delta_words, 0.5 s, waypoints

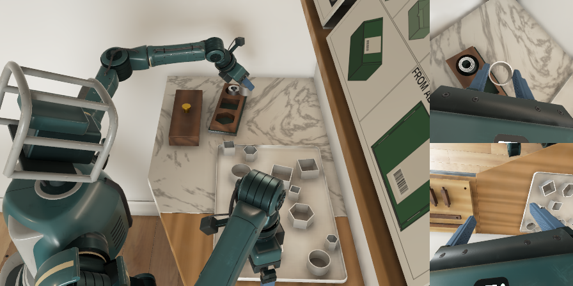R 75 739 501, 0 100 0, -27 0 96, 110. L 108 865 1330, 52 79 32, 54 -1 -84, 48. Base. Camera 986, 0 65 76, 100 0 0

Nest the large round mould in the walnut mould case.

R away 1 L left 33 down 9 away 71 ccw 5 close 10 B501500500
